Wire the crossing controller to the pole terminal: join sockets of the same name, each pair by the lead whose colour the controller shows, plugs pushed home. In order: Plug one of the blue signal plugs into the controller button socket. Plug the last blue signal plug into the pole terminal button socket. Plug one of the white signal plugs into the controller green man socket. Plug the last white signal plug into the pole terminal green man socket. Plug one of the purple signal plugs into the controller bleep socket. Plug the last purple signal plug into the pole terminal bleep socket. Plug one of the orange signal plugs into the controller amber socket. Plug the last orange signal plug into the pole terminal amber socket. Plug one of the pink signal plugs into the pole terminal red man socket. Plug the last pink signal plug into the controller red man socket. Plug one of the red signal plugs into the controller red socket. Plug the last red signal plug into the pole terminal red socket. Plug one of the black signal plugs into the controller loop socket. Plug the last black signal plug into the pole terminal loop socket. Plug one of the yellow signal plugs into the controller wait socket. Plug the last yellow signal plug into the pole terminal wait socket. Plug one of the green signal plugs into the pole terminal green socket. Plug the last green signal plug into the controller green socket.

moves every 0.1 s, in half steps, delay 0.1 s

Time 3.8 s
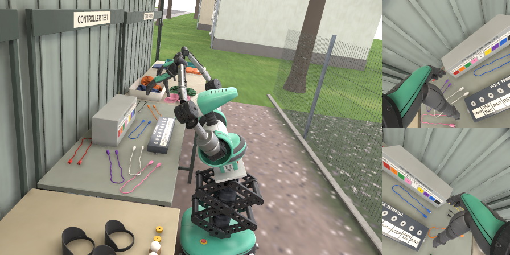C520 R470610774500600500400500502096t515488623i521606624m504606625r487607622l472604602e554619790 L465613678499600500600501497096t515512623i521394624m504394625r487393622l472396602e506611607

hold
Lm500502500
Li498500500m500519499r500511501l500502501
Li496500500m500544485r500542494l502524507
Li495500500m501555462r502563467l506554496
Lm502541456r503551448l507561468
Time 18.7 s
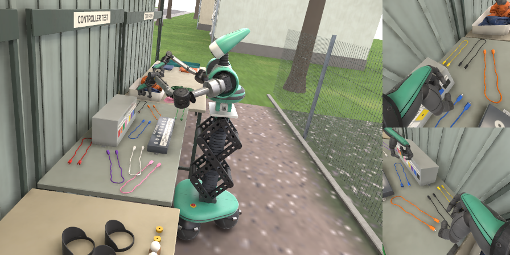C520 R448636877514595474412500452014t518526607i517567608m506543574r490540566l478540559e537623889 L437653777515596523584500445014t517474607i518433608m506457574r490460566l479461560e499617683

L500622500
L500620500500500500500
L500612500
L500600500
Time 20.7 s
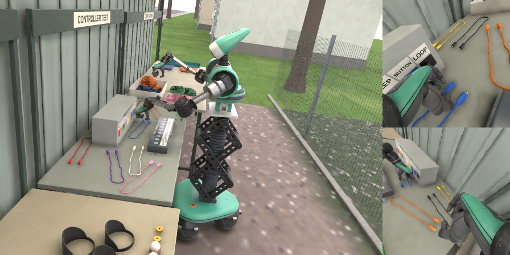C520 R448636877514595474412500452014t518526607i517567607m506543574r490540566l478540559e537623889 L436693777515596523583500444014t517474607i518433608m506457574r490460566l479461560e504632688

L496506508502500500500e494496506
L496506508502502502500
L494504506
L496506506
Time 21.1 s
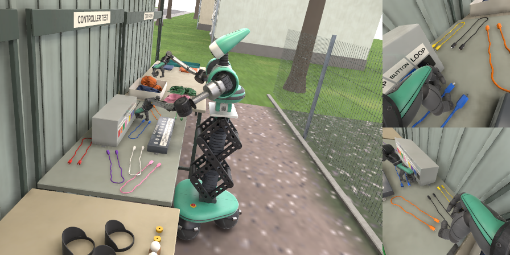C520 R448636877514595474412500452014t518526607i517567607m506543574r490540566l478540559e537624889 L435694779515596523582501443014t517474607i518433608m506457574r490460566l479461560e503632690

L496508506
L496508506
L498508504
L500510502500502500500
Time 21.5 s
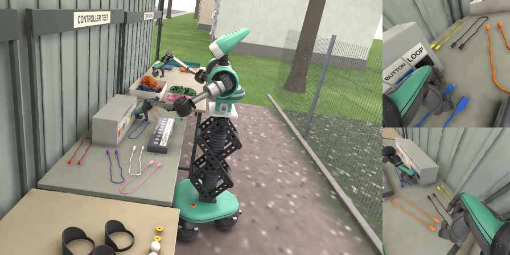C520 R448636877514595474412500452014t518526607i517567607m506543574r490540566l478540559e537623889 L434696780515596523582501443014t517474607i518433608m506457574r490460566l479461560e502633692

L500512500
L500510500
L500508500
L500510500
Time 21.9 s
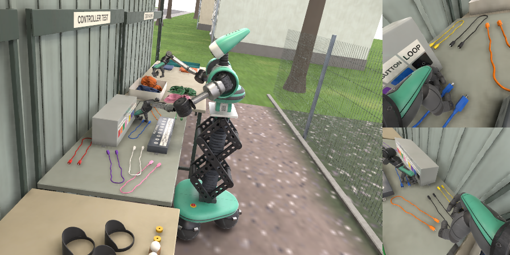C520 R448636877514595474412500452014t518526607i517567607m506543574r490540566l478540559e537623889 L434698780515596523582501443014t517474607i518433608m506457574r490460566l479461560e502633693

L500510500
L500510500
L500510500
L502512500
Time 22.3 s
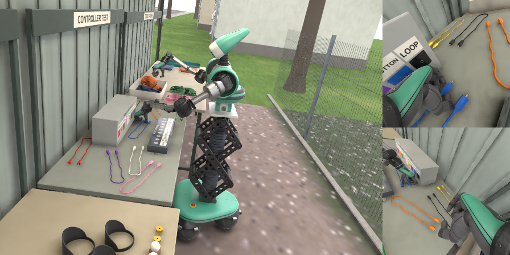C520 R448636877514595474412500452014t518526607i517567607m506543574r490540566l478540559e537623889 L434700780515596523582501443014t517474606i518433608m506457574r490460566l479461560e503634694

L502498498
hold
Lt500501501
hold
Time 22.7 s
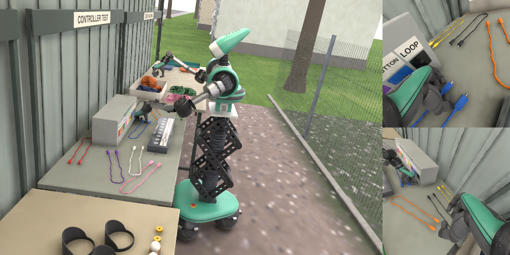C520 R448636877514595474412500452014t518526607i517567607m506543574r490540566l478540559e537624889 L434700780515596523582501443014t517473606i518433608m506457574r490460566l479461560e503634694

hold
L500500500
L500500500t500495500i500504500
Li500505500
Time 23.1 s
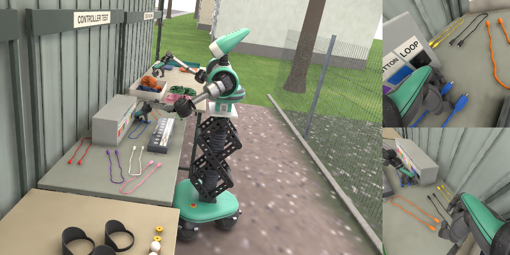C520 R448635877514595474412500452014t518526607i517567607m506543574r490540566l478540559e537623889 L434700780515596523582501443014t517474607i518433608m506457574r490460566l479461560e503634694

Li500505500
Lt501498500i501505500
Lt500501499i500502499
Lt501490495i502511494m500500498r500499498l500500498
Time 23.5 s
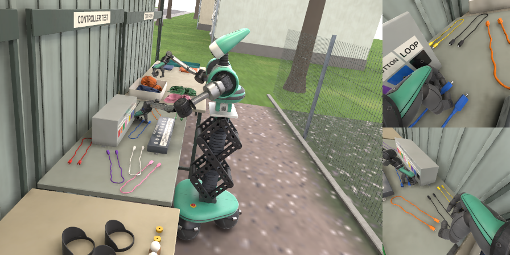C520 R448636877514595474412500452014t518526607i517567607m506543574r490540566l478540559e537623889 L434700780515596523582501443008t517470607i518438608m506457574r490460566l479461560e503634694

Lt502481489i504518488m500500497r500500497
Lt502483491i503515491m500500497r500500497l501500497
L502500500t502487495i502511496m500500497r500500497l501499497
Lt502491497i501509498m500500497r500500497
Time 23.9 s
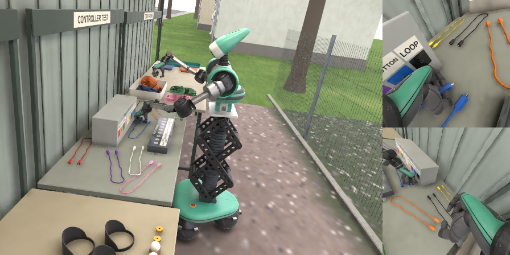C520 R448636877514595474412500452014t518526607i517567607m506543574r490540566l478540559e537623889 L434700780515596523582501443002t517466604i519442605m506457571r490460563l479461557e503634694

L500500500i500509497m500500497r500500497l501499498
Lt503490495i502510495m500500497r500500497l500500498
Lt503487492i503513493m500500497l500500498
Lt503484490i503515491m500500497r500499497l500500498
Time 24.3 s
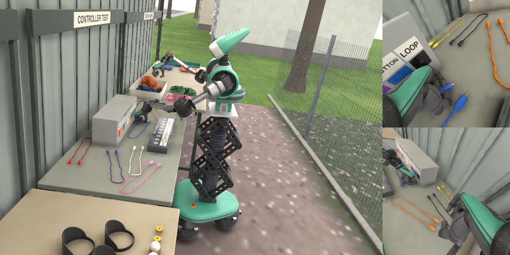C520 R448636877514595474412500452014t518526607i517567607m506543574r490540566l478540559e537623889 L434700780515596523582501443002t517466606i519442607m506457567r490460559l479460554e503634694

Lt502487493i502512493m500500497l500499498
Lt502491496i502509496l500499498
Lm500499498r500499499
Lt502489494i502511494l500499499
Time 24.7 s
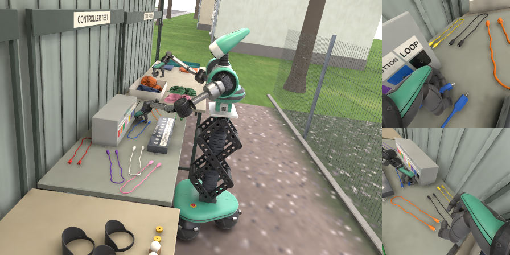C520 R448636877514595474412500452014t518526607i517567607m506543574r490540566l478540559e537623889 L434700780515596523582501443002t517466606i519441607m506456563r490459557l478459551e503634694

Lt502486492i502514492m500498499r499498499
L500496500t503484491i502516491
L500484500t502489494i500512493m500499499r500499499
L502460500t502491495i501509495r500499499
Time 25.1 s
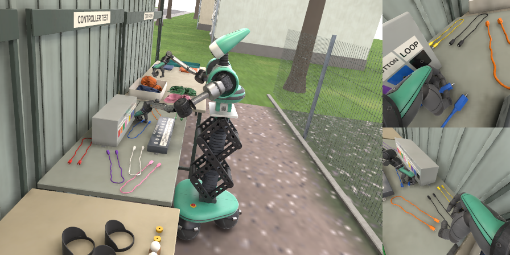C520 R448636877514595474412500452014t518526607i517567607m506543574r490540566l478540559e537624889 L435699780515596523582501443003t517466605i518442607m506455562r490457556l478458551e503634693

L508430498
L514404498m500500501
L520388495t502489494i502512494
L526380495500500500500t503486492i503514492e495456462
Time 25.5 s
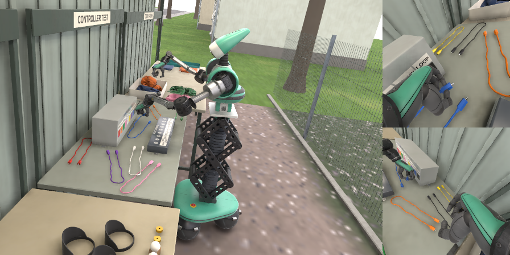C520 R448636877514595474412500452014t518526607i517567607m506543574r490540566l478540559e537623889 L437681780515596523582501443003t517466606i518441607m506455562r490457555l478458551e502629687

L528378491t503483490i503516490e495452464
L526380489500496498500t503481489i504518489e495454468
L524386485500486498500t503479487i504520487
L520400483500474498500t504478486i504521486
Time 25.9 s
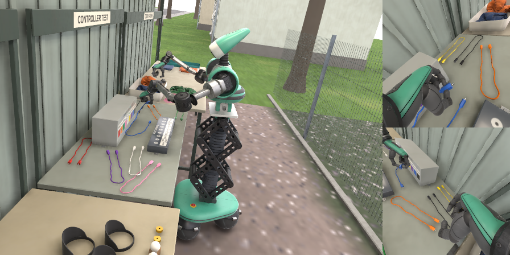C520 R448636877514595474412500452014t518526607i517567607m506543574r490540566l478540559e537623889 L442659778514596524584502445002t517466605i519442607m506454563r490457555l478458551e502621681

L514430486500460496500t504477486i505523485
L508460488500448494500t504476485
L504478492500444494500
L502484492500444496500
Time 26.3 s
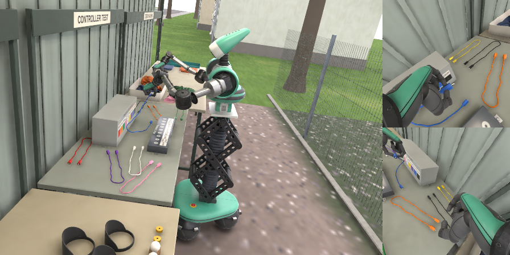C520 R448635877514595474412500452014t518526607i517567607m506543574r490540566l478540559e537623889 L444646775508596528597499478002t517465606i518442608m506454563r490457555l478458551e501617679

L504490492498444496500
L504494490498444496500e485496524
L502500492500444496500e483496530
L500506492500444496500
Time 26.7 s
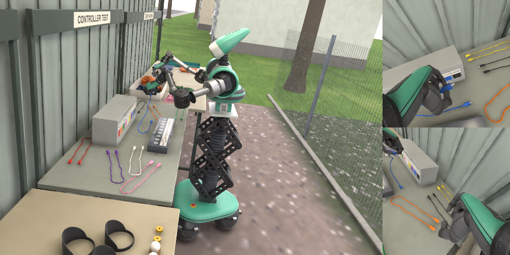C520 R448635877514595474412500452014t518526607i517567607m506543574r490540566l478540559e537623889 L444645773499596529598496518002t517465606i518442608m506454563r490457555l478458551e498616684

L502512494498444494500
L502516494498446494500
L500520494498446494500
L500526494500444496500
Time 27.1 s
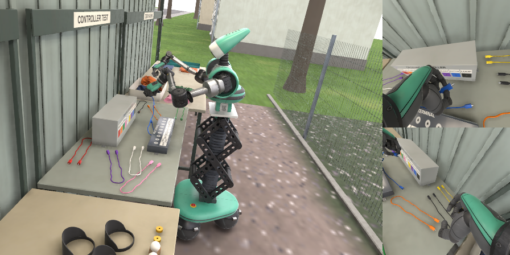C520 R448636877514595474412500452014t518526607i517567607m506543574r490540566l478540559e537623889 L444648772492596528586493550002t517465606i518442608m506454563r490457555l478458551e496618690

L500530494500444496500e489514546
L500536496498444496500t504478486i505521485e489508546
L500540496498444494500t504481489i504519488m500500499e487498544
L500542498500444494500t503485492i503515491m500500498r500499499l500499499e489496542
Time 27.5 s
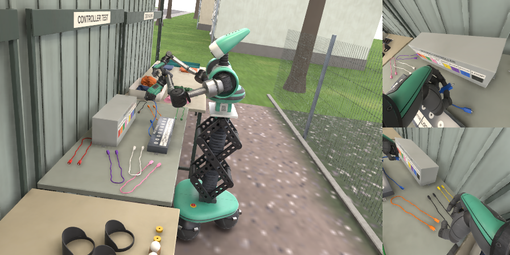C520 R448636876514595474412500452014t518526607i517567607m506543574r490540566l478540559e537624889 L444655770485596522559490580002t517466606i518442608m506454563r490457555l478458551e494621699

L500548498500446496500t503489495i502511494e489492542
L500554498498446496500m501500500e491490542
L500564498498444496500m500500501r500501501l501501501e493498546
L496572500500448496500t503485492i503513492e501512548
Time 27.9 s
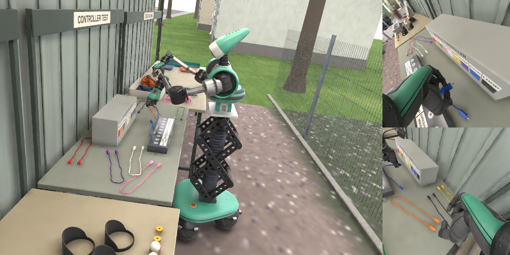C520 R448635877514596474412500452014t518526607i517567607m506543574r490540566l478540559e537623889 L443667770480597514518490598003t518467607i518442608m507454562r490456555l478457550e491620711

L488582502500462496500t503482490i503516490e507524546
L480574503500476498500t503480488i504518488e509520540
L476548501t504478486i505520486
L476516501t504476484i504522484
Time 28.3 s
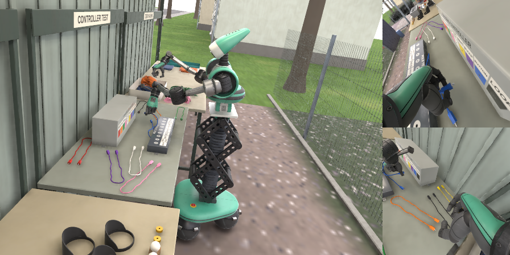C520 R448636877514595474412500452014t518526607i517567607m506543574r490540566l478540559e537623889 L440682770480597510497490599002t517466606i519442607m506454562r490457556l478458551e493624719

L486504500i505522484
Lt503480489i504519488r500499499
Lt503484492i503515491m500500499r499499498l500499499
Lt503489495i502511494
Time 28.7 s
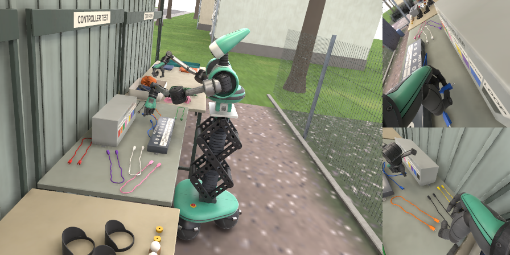C520 R448636877514595474412500452014t518526607i517567607m506543574r490540566l478540559e537623889 L438682770479597510498490599002t518466606i519442608m506454562r490457555l478458551e493623720

Lr499500500
Lm500500501r500500501l500501501
hold
hold
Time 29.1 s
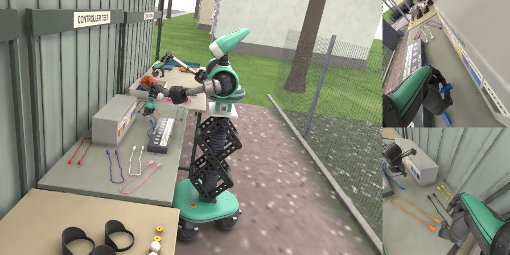C520 R448636877514595474412500452014t518526607i517567607m506543574r490540566l478540559e537623889 L438682770479597510498489599003t518467607i518442608m506454562r490456555l477458551e493623720

hold
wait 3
L488502500500504500500
L474504501498510498500
L462504501498514500500
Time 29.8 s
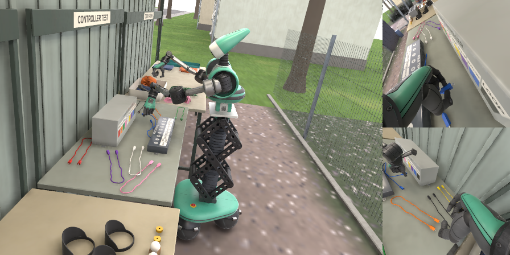C520 R448636877514595474412500452014t518526607i517567607m506543574r490540566l478540559e537623889 L436683770480597510500490599003t518467607i518442608m506454562r490456555l477458551e492623720

L458502501498516500500
L464502501t502486493i503512493l501500500
L476500503500504500500t502484491i503515491
L488500500
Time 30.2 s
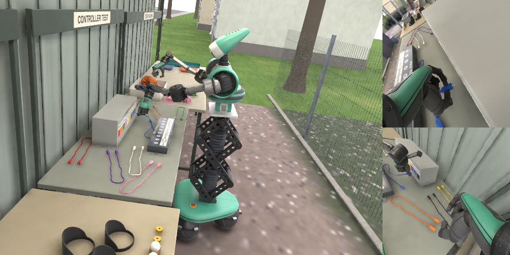C520 R448636877514595474412500452014t518526607i517567607m506543574r490540566l478540559e537623889 L428683770481598510508491599002t517466606i524443608m506454562r490456555l478458551e492621725

L496498500t504488494i496512493
Li500512493
hold
hold
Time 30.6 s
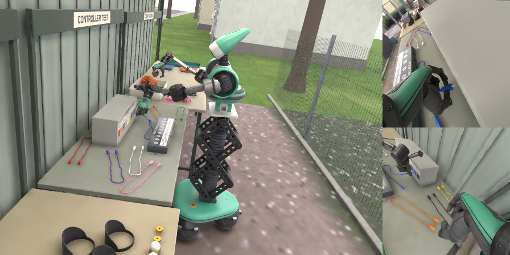C520 R448636877514595474412500452014t518526607i517567607m506543574r490540566l478540559e537623889 L427683770481598511509491599002t517466607i523443608m506454562r490456556l478458551e492621726

L498500500500496500500
L496500500502492502500
L492498500504488502500
L490498500504484502500e497486520
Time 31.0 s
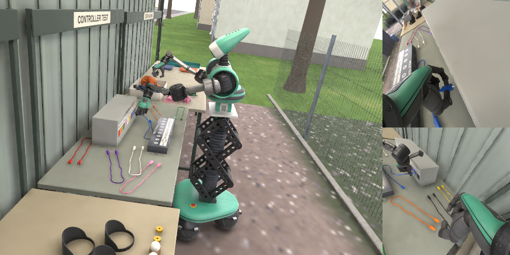C520 R448636877514595474412500452014t518526607i517567607m506543574r490540566l478540559e537623889 L427683770480597511505490599002t517466607i524443608m506454562r490456556l478458551e492621727

L488498500502486500500t505488494i497512492e497482524
L490498500502490500500e499486520
L492498500
L490496500
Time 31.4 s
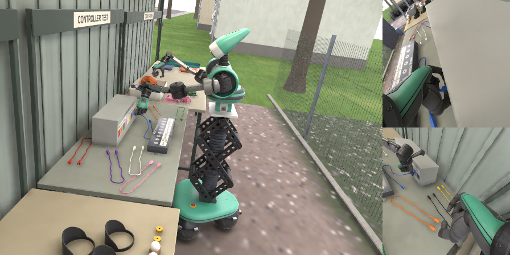C520 R448635877514595474412500452014t518526607i517567607m506543574r490540566l478540559e537623889 L424683770479597511496488599002t518466607i524443608m506454562r490456556l478458551e492618731

L490500500
L488498502t506485492i497515490
L486498502t507482490i498517488
L486500502t508480488i500519487
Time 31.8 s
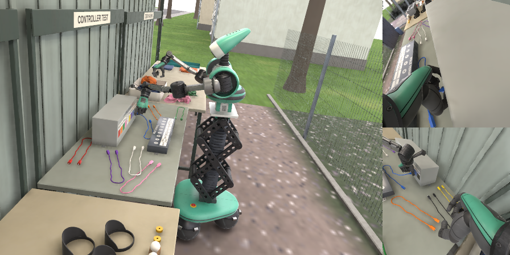C520 R449635876514596474412499452014t518526607i517567607m506543574r490540566l478540559e537623889 L423683771479597511496488599002t516466606i520443608m506454562r490456556l478458551e492617734

Lt508477486i503520486
Lt508475485i505521485
L488500492t508475484i506522484
hold
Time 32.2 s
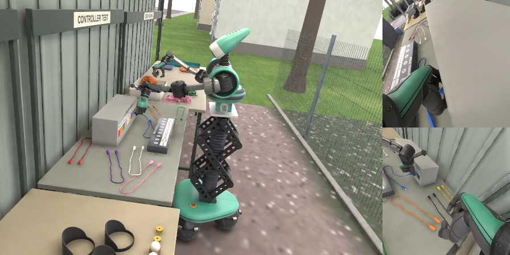C520 R449635877514595474412499452014t518526607i517567607m506543574r490540566l478540559e537623889 L423683772479597511497488599002t517466605i518442608m506454562r490456556l478458551e493617734

hold
L492500492
L496500492
L502500492
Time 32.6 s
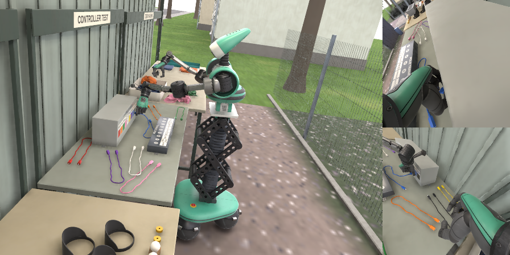C520 R449635877514595474412499452014t518526607i517567607m506543574r490540566l478540559e537623889 L423683771478597511497488599002t519465606i518442608m506454562r490456556l478458551e492617734

L508496494
L506494494
L500494496
L494496500t502478487i505520485
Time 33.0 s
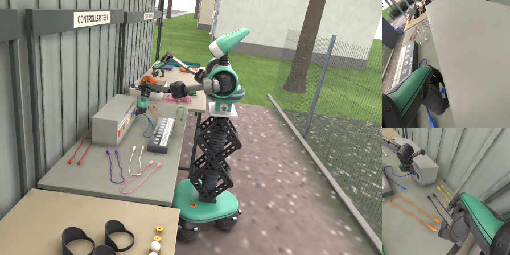C520 R448636877514595474412500452014t518526607i517567607m506543574r490540566l478540559e537623889 L424682771479597511496488599002t523465605i518442608m506454562r490456556l478458551e492618732

L492498502t500483491i504517488m500500499r500500499l500500499
L488498502t500487494i503513491l500499499
L486498502t500485493i504515490
Lt500483491i504518487l501500500
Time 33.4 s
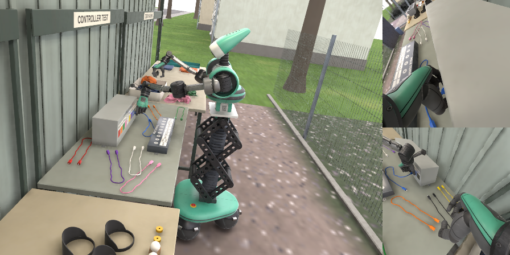C520 R449635877514596474412499452014t518526607i517567607m506543574r490540566l478540559e537623889 L423682771479597511496488599002t523465606i518441608m506454561r490457555l478457550e492617734

Lt500481489i505521485m500500501r500500501l501501501
Lt501479488i506523483
Lt500477486i506524481
hold
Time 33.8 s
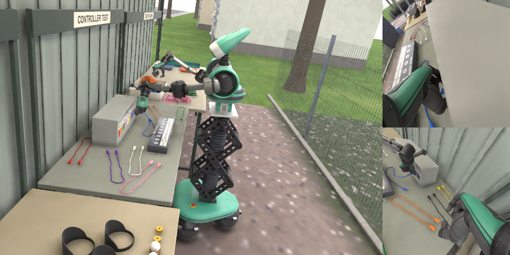C520 R449635876514596474412499452014t518526607i517567607m506543574r490540566l478540559e537623889 L423682771479597511496488599002t523465605i518441608m506454562r490457556l478458551e493617735

Lt500478487
L494498498
L500498496
L506500496
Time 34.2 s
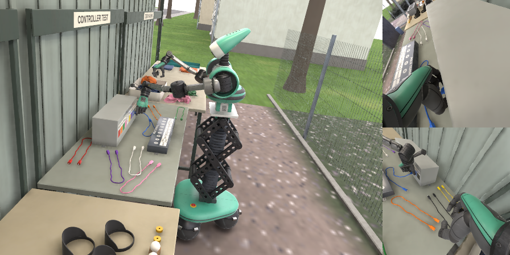C520 R449635877514595474412499452014t518526607i517567607m506543574r490540566l478540559e537623889 L423682771478597511496488599001t522464605i518441608m506454562r490457556l478458551e492617733

L508504496
L506510496t501479488i506523482
L502510494t500483491i505520485m500500499r500500499l500500499
L496506496t500488495i504516489m500500498r500499498l500499499
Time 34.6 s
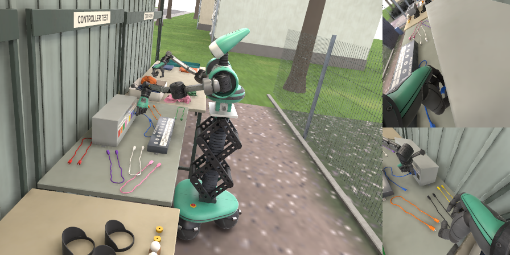C520 R448636877514595474412500452014t518526607i517567607m506543574r490540566l478540559e537623889 L424683770479597511496488599001t521465605i518442608m506454562r490457556l478458551e492618731

L492502498t499491497i503513492m500500499
L490500502r499500500
L490498502t501488494i503514491m500500501r500500501l500501501
L488498502t502485492i504516489
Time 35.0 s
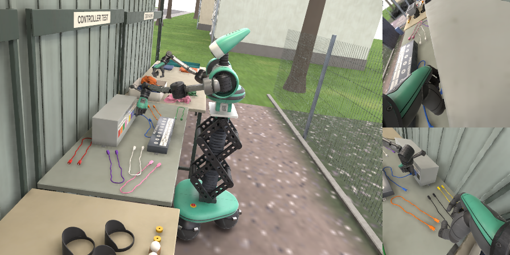C520 R449635876514595474412500452014t518526607i517567607m506543574r490540566l478540559e537623889 L423684770479597511496488599003t519466607i518442608m506454561r490456555l478458550e493618733

L488498502t502482490i504518487m500500501r500500501
Lt503480489i505520486l501500500
Lt503478487i505522483
Lt504477485i506524481
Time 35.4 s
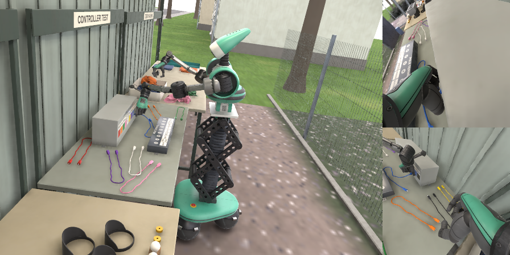C520 R449635876514596474412499452014t518526607i517567607m506543574r490540566l478540559e537623889 L423684770479597511496488599002t518465606i518441608m506454562r490456556l478458551e493618734

Lt504477486
hold
L494498500
L500498500
